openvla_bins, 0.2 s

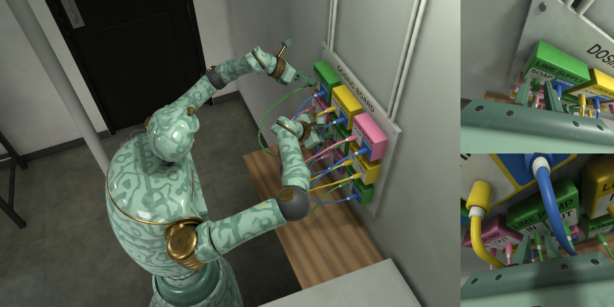R 335 -73 1414, 78 0 62, 32 85 -41, 27. L 274 -257 1421, 88 22 42, 26 52 -81, 27. Camera 1423, -11 -64 -76

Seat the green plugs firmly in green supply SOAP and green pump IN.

130 130 134 128 128 128 63 131 132 131 128 128 128 63
